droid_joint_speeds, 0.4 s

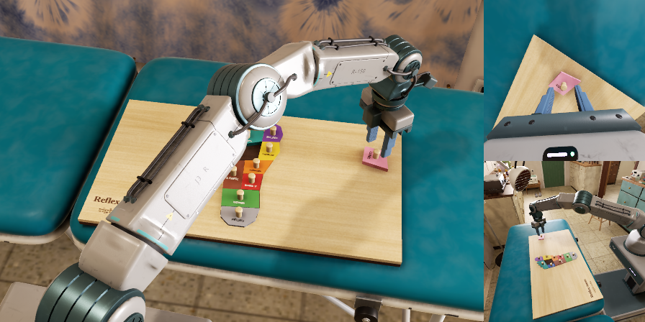R joints 19 68 -33 49 33 70 5, 652 -363 794, -1 0 -100, -77 -64 0, 40. Torso joints 448. Camera -279 -288 1733, 65 15 -74, 21 -98 -1

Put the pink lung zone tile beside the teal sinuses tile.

[0.00, 0.01, 0.00, 0.00, 0.00, -0.01, 0.00, 0.63, 0.000]
